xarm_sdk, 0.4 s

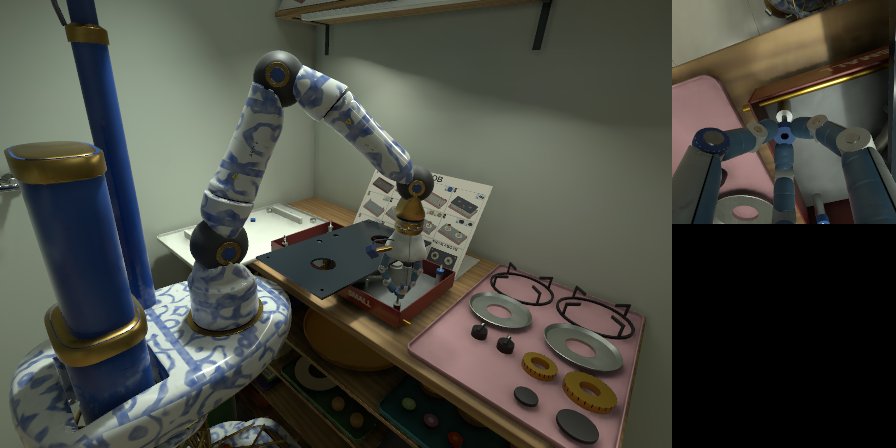R 362 -247 96, 0 1 -100, 74 67 1, 14, tips 0 -15 146, 14 7 146, -12 7 146. Base. Camera -229 -592 527, 67 63 -38, 70 -72 4
arm.set_servo_cartesian([362.2, -247.3, 95.6, 179.6, -0.3, 131.9])
arm.set_gripper_position(83)
arm.move_thumb(0.0, -14.7, 146.0)
arm.move_index(14.4, 7.0, 146.1)
arm.move_middle(-12.2, 7.1, 146.1)
base.move(0.0, 0.0, 0.0)

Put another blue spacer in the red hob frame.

arm.set_servo_cartesian([362.1, -247.0, 86.5, 179.6, -0.2, 131.9])
arm.set_gripper_position(2)
arm.move_thumb(0.0, -6.1, 142.1)
arm.move_index(1.3, -0.3, 139.3)
arm.move_middle(-1.6, 1.4, 140.2)
base.move(0.0, 0.3, 0.0)
